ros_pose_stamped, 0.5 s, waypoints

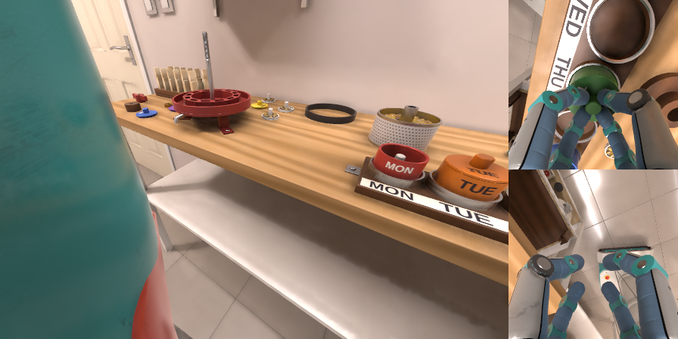R 241 -619 103, 1 1 -100, -65 76 0, 30, tips 0 -22 123, 22 0 123, 0 21 123, -22 0 123. L 500 -78 67, 0 0 -100, 6 100 0, 14, tips 0 15 123, 15 0 123, 0 -12 123, -12 0 123. Base. Head 54 34. Camera 129 71 173, 49 66 -56, 80 -59 0
right_pose: {position: {x: 0.2415, y: -0.6194, z: 0.1028}, orientation: {x: -0.347, y: 0.938, z: 0.001, w: 0.005}}
right_gripper: {position: 0.0296}
right_thumb: {thumb_x: 0.0000, thumb_y: -0.0215, thumb_z: 0.1232}
right_index: {index_x: 0.0220, index_y: 0.0000, index_z: 0.1227}
right_middle: {middle_x: 0.0000, middle_y: 0.0215, middle_z: 0.1228}
right_ring: {ring_x: -0.0218, ring_y: 0.0000, ring_z: 0.1233}
left_pose: {position: {x: 0.5004, y: -0.0776, z: 0.0666}, orientation: {x: -0.028, y: -1.000, z: 0.002, w: 0.001}}
left_gripper: {position: 0.0140}
left_thumb: {thumb_x: 0.0000, thumb_y: 0.0151, thumb_z: 0.1230}
left_index: {index_x: 0.0148, index_y: 0.0000, index_z: 0.1232}
left_middle: {middle_x: 0.0000, middle_y: -0.0122, middle_z: 0.1234}
left_ring: {ring_x: -0.0125, ring_y: 0.0000, ring_z: 0.1234}
base: {forward: 0.0000, left: 0.0000, turn_left: 0.000}
head: {pan: 0.935, tilt: 0.600}

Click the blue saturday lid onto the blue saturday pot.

right_gripper: {position: 0.0297}
right_thumb: {thumb_x: 0.0000, thumb_y: -0.0220, thumb_z: 0.1235}
right_index: {index_x: 0.0227, index_y: 0.0000, index_z: 0.1226}
right_middle: {middle_x: 0.0000, middle_y: 0.0214, middle_z: 0.1228}
right_ring: {ring_x: -0.0219, ring_y: 0.0000, ring_z: 0.1233}
left_pose: {position: {x: 0.4963, y: -0.0671, z: 0.0959}, orientation: {x: -0.049, y: -0.999, z: 0.002, w: 0.002}}
left_gripper: {position: 0.0332}
left_thumb: {thumb_x: 0.0000, thumb_y: 0.0225, thumb_z: 0.1232}
left_index: {index_x: 0.0234, index_y: 0.0000, index_z: 0.1230}
left_middle: {middle_x: 0.0000, middle_y: -0.0229, middle_z: 0.1235}
left_ring: {ring_x: -0.0231, ring_y: 0.0000, ring_z: 0.1231}
base: {forward: -0.0001, left: 0.0000, turn_left: 0.000}
